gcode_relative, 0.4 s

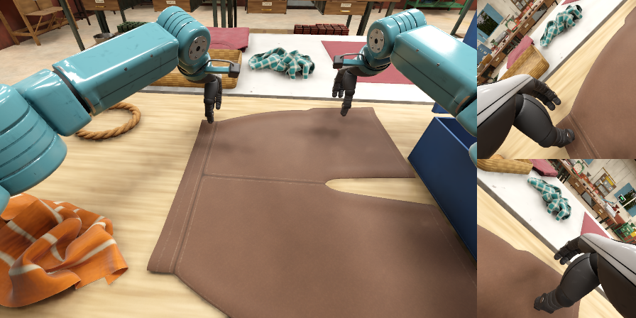R 823 -274 49, 4 0 -100, 99 -10 4, 75, tips 15 2 125, 21 91 125, 4 92 125. L 770 64 50, -1 0 -100, -99 12 1, 50, tips 15 -14 124, 21 -80 125, 4 -79 125. Base. Head 0 42. Camera 254 0 354, 74 0 -67, 0 -100 0

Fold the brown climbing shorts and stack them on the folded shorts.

T1 G91 G1 X3.3 Y-0.8 Z-19.7 A0.1 B1.5 C0.1 S74.7
T2 G91 G1 X2.5 Y1.7 Z-20.1 A0.0 B1.0 C0.3 S50.2
